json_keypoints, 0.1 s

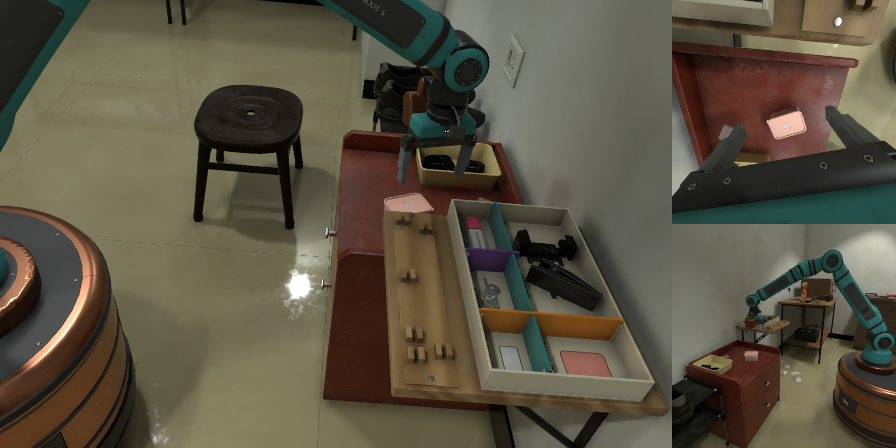R 894 231 642, 0 0 -100, -95 -31 1, 110. Base. Camera 691 -646 1209, 3 78 -63, 100 3 8
{"arm": {"points": [894.1, 231.8, 761.5, 955.4, 251.1, 641.2, 831.8, 211.5, 641.9]}, "base": [0.0, 0.0, 0.000]}

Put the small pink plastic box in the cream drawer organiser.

{"arm": {"points": [882.6, 282.4, 706.4, 943.1, 306.8, 586.6, 822.2, 259.3, 586.2]}}
